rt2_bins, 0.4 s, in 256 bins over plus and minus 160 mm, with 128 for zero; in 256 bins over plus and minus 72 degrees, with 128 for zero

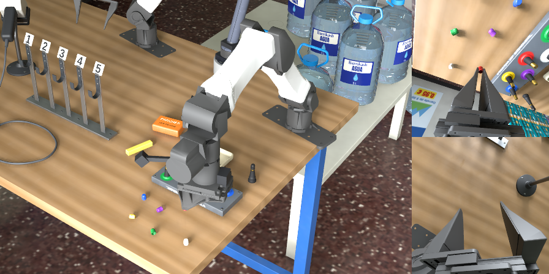R 240 -323 983, 50 21 -84, 70 -67 25, 75. L 509 360 910, -2 -1 -100, -89 -45 2, 9. Camera 1230 1158 1887, -56 -57 -60, -72 70 1

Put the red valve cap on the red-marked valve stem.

0 128 128 128 128 128 128 0 103 92 159 128 126 128 237
